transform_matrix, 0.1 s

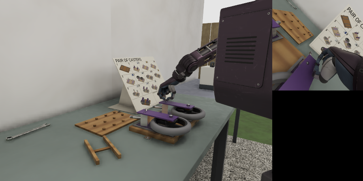R 501 -49 78, 0 -1 -100, 83 55 -1, 3, tips 14 28 90, 17 48 92, 5 38 53, -8 35 47, -18 34 43. Base. Camera -223 436 307, 89 -41 -21, -41 -91 1
matrix: -0.553 0.833 -0.004 0.501 0.833 0.553 -0.009 -0.049 -0.005 -0.008 -1.000 0.078; gripper: 0.003; thumb: 0.014 0.028 0.090; index: 0.017 0.048 0.092; middle: 0.005 0.038 0.053; ring: -0.008 0.035 0.047; little: -0.018 0.034 0.043
base: 0.000 0.000 0.000

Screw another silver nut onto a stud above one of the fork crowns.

matrix: -0.131 0.991 -0.002 0.501 0.991 0.131 -0.011 -0.051 -0.010 -0.003 -1.000 0.078; gripper: 0.000; thumb: 0.015 0.032 0.088; index: 0.017 0.041 0.087
